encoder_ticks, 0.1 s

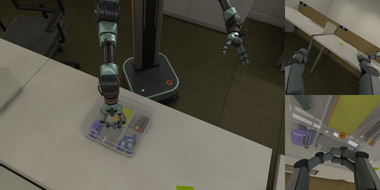R joints 36 18 39 13 -54 -89, 646 -444 824, 35 -12 -93, 25 97 -3, 0, tips 0 -6 129, 12 3 129, -12 3 130. L joints -15 19 83 130 -32 -2, 510 255 897, 88 -46 -14, -36 -83 43, 126, tips 0 75 145, 12 -74 147, -12 -74 147. Torso joints 825. Camera 1078 -468 1756, -50 19 -85, 34 94 1
2457,2250,2488,2191,1428,1034,0,0,-6,129,12,3,129,-12,3,130,1878,2261,2994,3522,1687,2022,126,0,75,145,12,-74,147,-12,-74,147,825

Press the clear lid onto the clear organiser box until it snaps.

2470,2249,2462,2190,1441,1028,0,0,-6,128,12,2,130,-12,3,130,1879,2261,2994,3520,1687,2023,126,0,75,145,12,-74,147,-12,-74,147,824
